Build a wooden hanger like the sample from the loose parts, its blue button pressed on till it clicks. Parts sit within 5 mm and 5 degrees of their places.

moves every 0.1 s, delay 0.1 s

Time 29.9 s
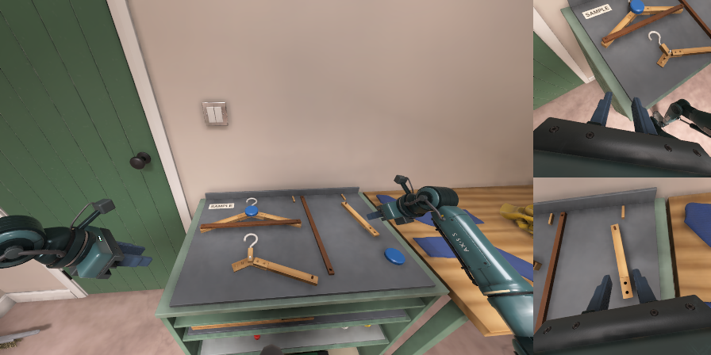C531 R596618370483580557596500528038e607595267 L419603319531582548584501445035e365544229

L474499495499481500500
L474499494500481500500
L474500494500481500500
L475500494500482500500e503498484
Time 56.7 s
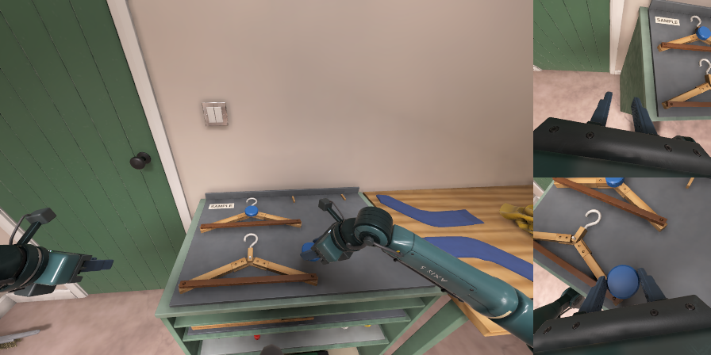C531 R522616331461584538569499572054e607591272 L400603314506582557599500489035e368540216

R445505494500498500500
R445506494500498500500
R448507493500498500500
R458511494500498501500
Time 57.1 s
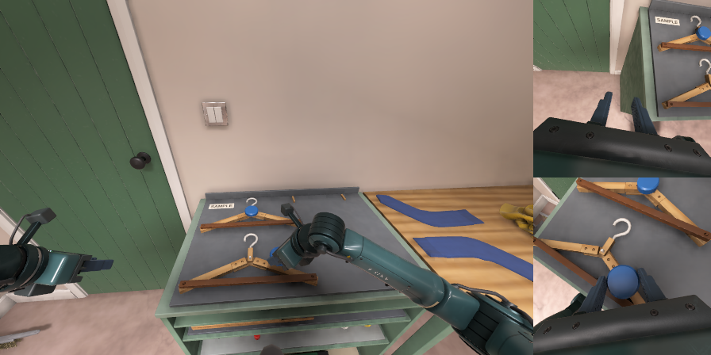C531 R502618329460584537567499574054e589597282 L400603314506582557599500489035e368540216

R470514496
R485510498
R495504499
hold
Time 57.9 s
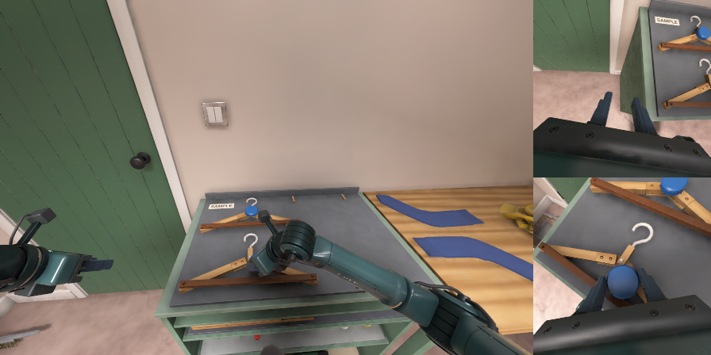C531 R490623332459584536566500575054e580599285 L400603314506582557599500489035e368540216

R483501519
R487504514
R492507508
R497508504
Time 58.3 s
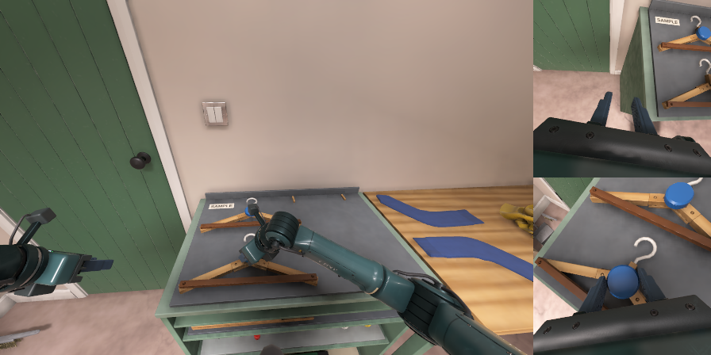C531 R485625337460584536567499575054e574598288 L400603314506582557599500489035e368540216

R499508501
R500506500
R500506500
R500505500
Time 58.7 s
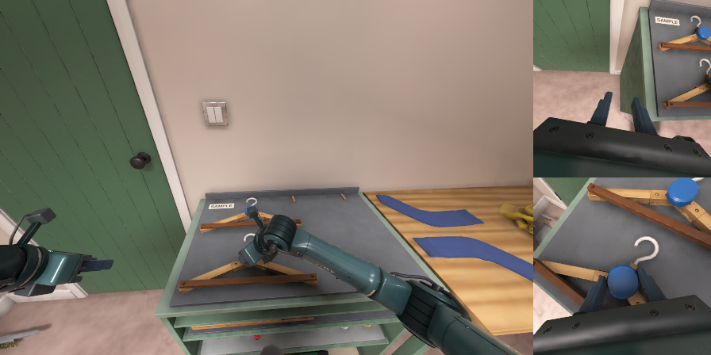C531 R485627337460584536566499575054e574599287 L400603314506582557599500489035e368540216

R500505500
hold
hold
R500500500
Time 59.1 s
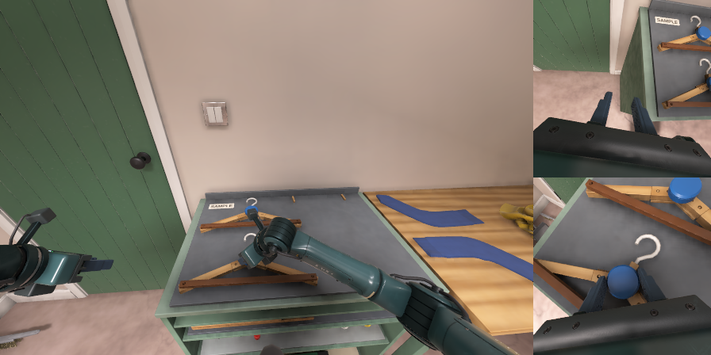C531 R485628337460584536567499575054e574599287 L400603314506582557599500489035e368540216

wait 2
R500503500
R500506500
R500507500
R501510500
R501513500
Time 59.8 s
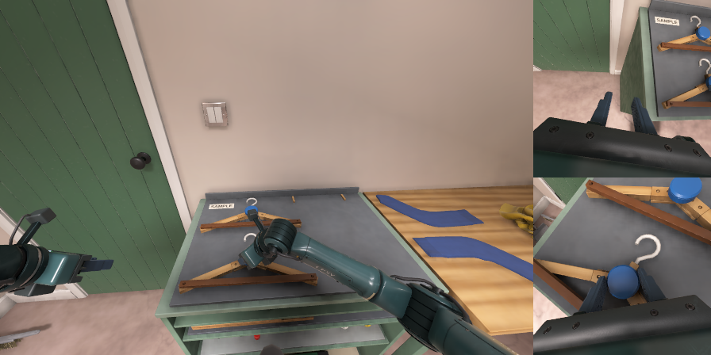C531 R485629338459583537566499575054e574600287 L400603314506582557599500489035e367540217

R501516500
R501519500
R501521500
R501523500498500498500
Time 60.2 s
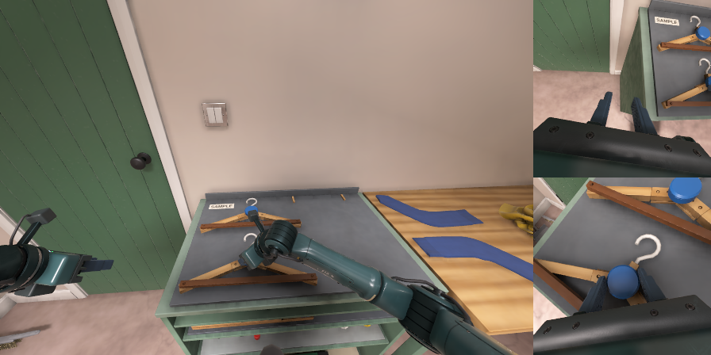C531 R485629338458582538566499575055e574600287 L400602315506582558599500489035e367540217

R501525500
R501525500
R501526500
hold
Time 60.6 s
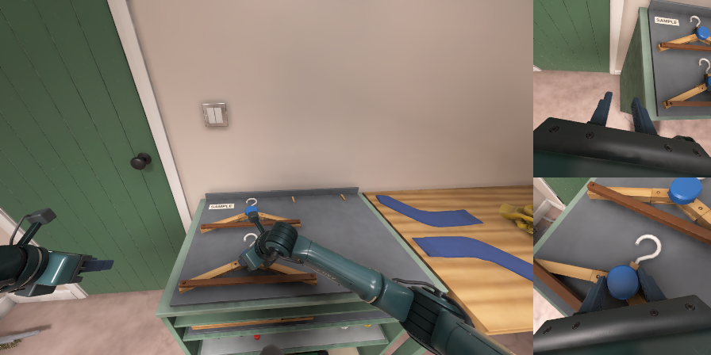C531 R484630338457582539566499575054e574601286 L400602315506582558599500489035e367540217

hold
R501519499
R501513499
R501508499
R501503499
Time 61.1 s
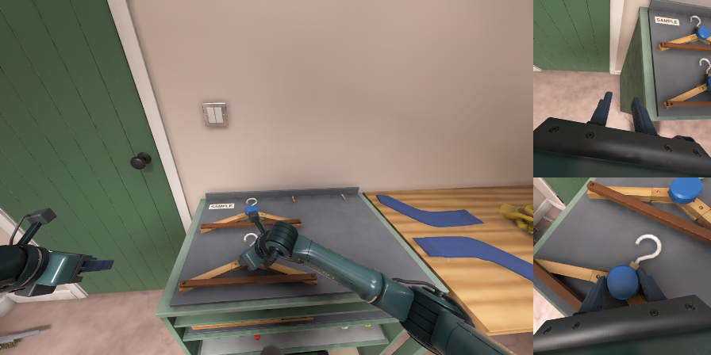C531 R485630337458583538566499575054e574600286 L400603314506582557599500489035e368540216

R501499499
R500496500
R500494500
R500494500
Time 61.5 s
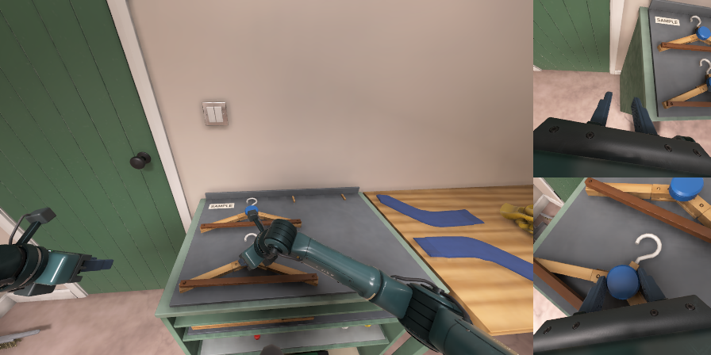C531 R485628337460584536566499575054e574599287 L400602314506582557599500489035e368540216

R500496500
hold
hold
hold
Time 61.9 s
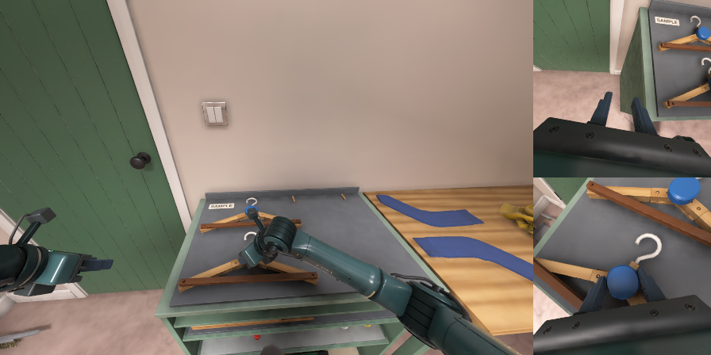C531 R485628337460584537566499575054e574599287 L400602314506582557599500489035e368540216

R500502500
R500504500
R500505500
R500504500
hold
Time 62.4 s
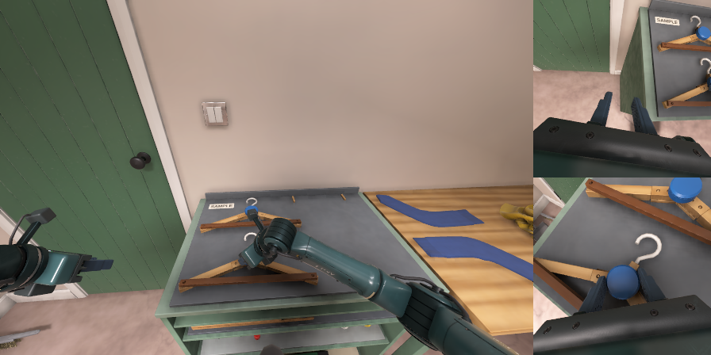C531 R485629337460584537566499575054e574599287 L400603314506582557599500489035e368540216

R500501499
hold
hold
R500500500500500500514
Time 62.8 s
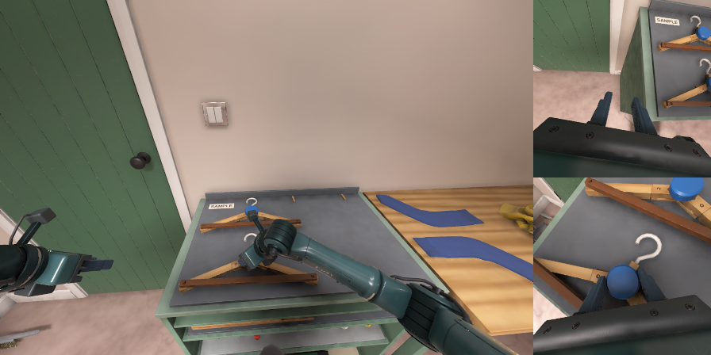C531 R485630337460584537566499575055e574600286 L400603314506582557599500489035e368540216

hold
hold
hold
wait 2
R500485500
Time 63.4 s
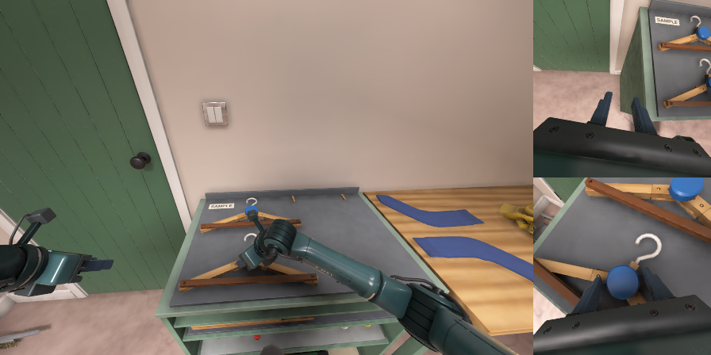C531 R485630337460584537566499575068e574600286 L400603314506582557599500489035e368540216

R503469499
R514460496
R528462493
R540467491
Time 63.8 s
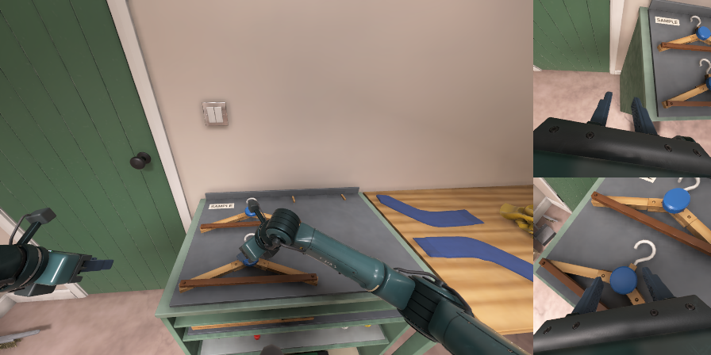C531 R491615336460584537566499575068e579595289 L400603314506582557599500489035e368540216

R547474488
R550478487
R552480487
R552482487
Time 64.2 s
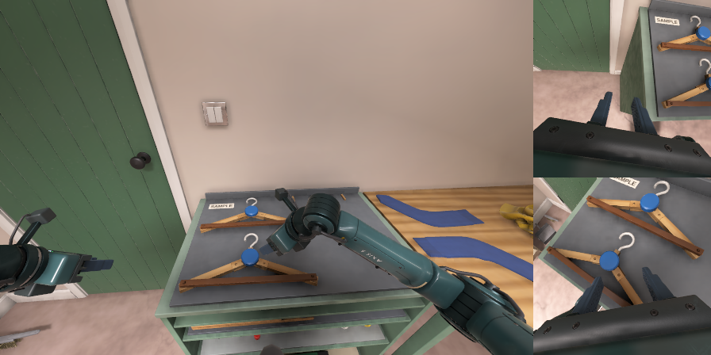C531 R511605331460584537566499575068e596590283 L400603314506582557599500489035e368540216

R553485487
R553487486
R552488487
R546490489
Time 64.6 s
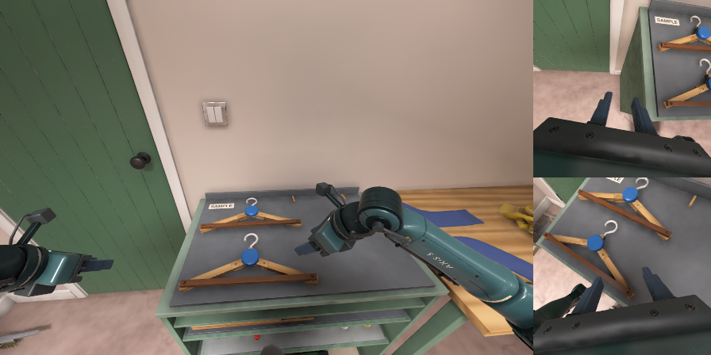C531 R531600325460584537566499575068e615583270 L400603314506582557599500489035e368540216

R536493491
R520496495
hold
hold
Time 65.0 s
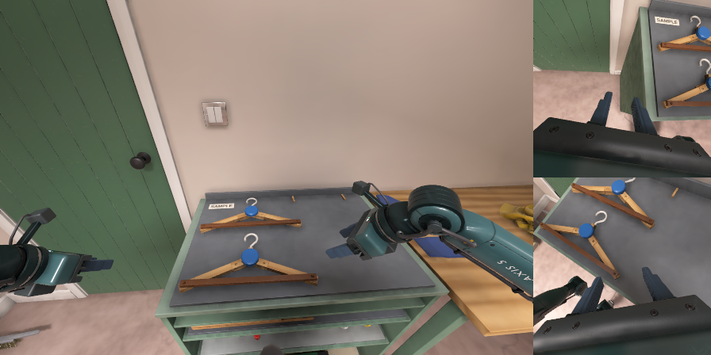C531 R543597322460584537566499575068e622578261 L400603314506582557599500489035e368540216

hold
hold
hold
hold
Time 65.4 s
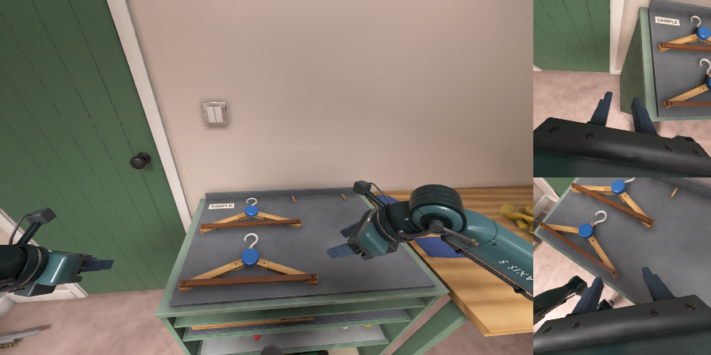C531 R543597322460584536566499575068e622578262 L400603314506582557599500489035e368540216

hold
hold
hold
hold
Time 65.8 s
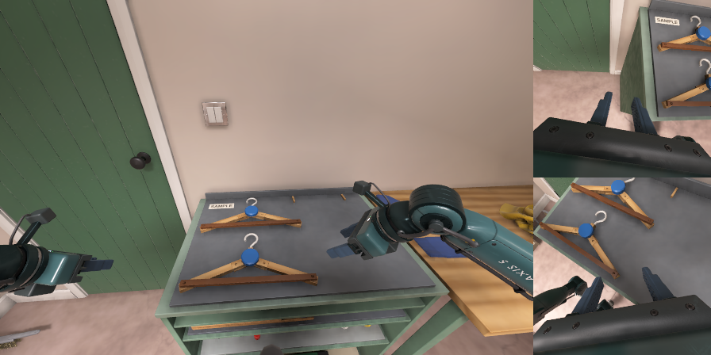C531 R543597323460584536566499575068e622578262 L400603314506582557599500489035e368540216

hold
hold
hold
hold
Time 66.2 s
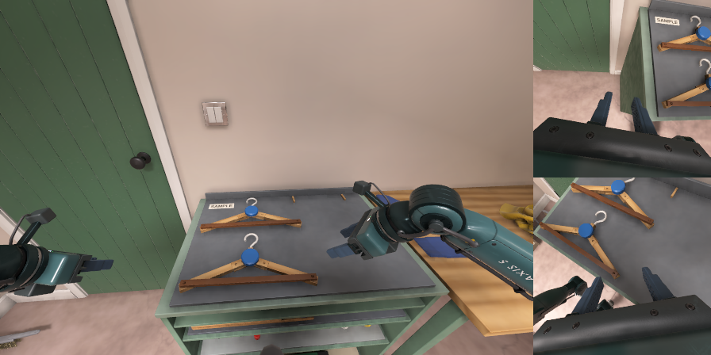C531 R543597323460584536566499575068e622578262 L400603314506582557599500489035e368540216

done
